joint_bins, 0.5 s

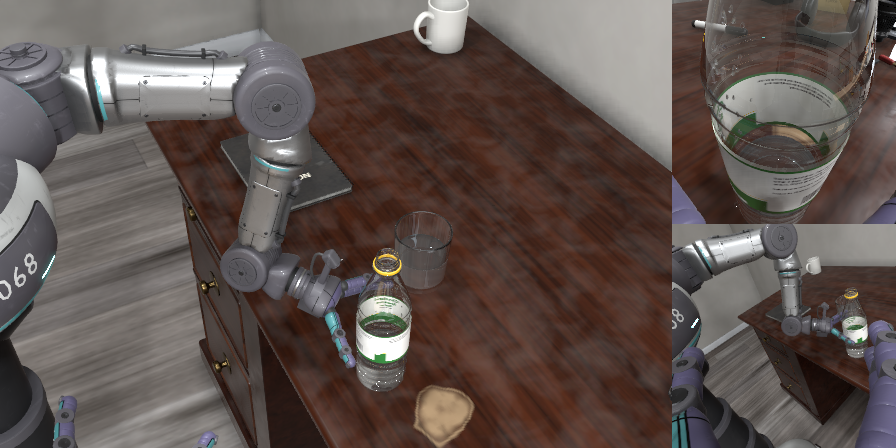R joints 140 51 21 106 30 -68 -18, 296 -118 361, -15 98 -12, 97 12 -23, 83, tips 0 -50 96, 8 49 97, -8 49 97. L joints 92 29 8 109 -28 85 74, 377 241 101, 96 -5 -27, -5 -100 0, 83, tips 0 71 81, 8 -71 82, -8 -68 85. Torso joints 362. Camera 518 -360 829, -23 70 -68, 95 31 0

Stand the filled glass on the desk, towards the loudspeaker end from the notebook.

127 128 128 128 128 128 127 255 128 128 128 128 128 128 128 128 128 136 151 91 190 105 180 119 255 128 122 134 128 137 135 128 135 134 129
